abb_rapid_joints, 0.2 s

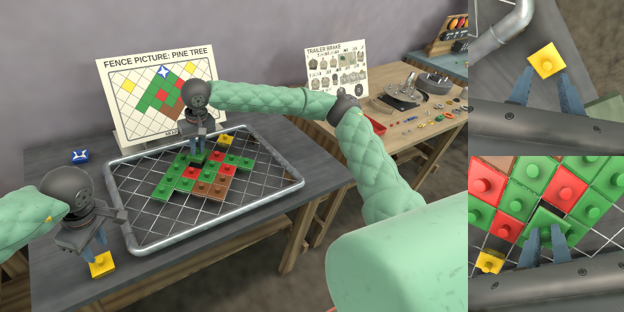R joints 93 47 -81 109 95 -100 76, 734 -189 101, 0 0 -100, 22 97 0, 16. L joints 122 53 -114 127 -74 80 -78, 602 208 87, 0 0 -100, -55 84 0, 36. Torso joints 470. Base. Camera 143 245 710, 53 -55 -65, -68 -73 7
T_ROB_R: MoveAbsJ [93.4,46.5,-81.4,108.8,95.3,-99.6,75.8], vmax, fine, tool0;
T_ROB_R: g_MoveTo 16.2;
T_ROB_L: MoveAbsJ [121.7,53.2,-114.2,127.0,-74.5,80.3,-78.1], vmax, fine, tool0;
T_ROB_L: g_MoveTo 36.2;
Set_torso [470.0];
Set_base [0.0,0.0,0.0];

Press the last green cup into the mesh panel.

T_ROB_R: MoveAbsJ [93.0,46.6,-81.6,109.1,94.9,-99.2,76.1], vmax, fine, tool0;
T_ROB_R: g_MoveTo 0.0;
T_ROB_L: MoveAbsJ [121.4,53.2,-114.3,127.1,-74.8,80.1,-78.0], vmax, fine, tool0;
